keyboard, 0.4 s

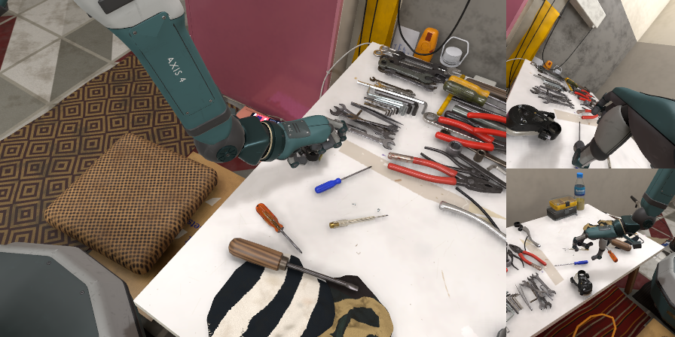R 125 610 555, 40 89 24, 87 -45 22, 37, tips 16 10 117, 16 79 113, 6 44 74. Camera 1086, 0 76 64, 100 0 0

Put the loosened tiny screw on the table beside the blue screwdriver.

> a9 r5 w28 k5 q4 j6 x24 thumb 2 14 -3 index 2 -14 0
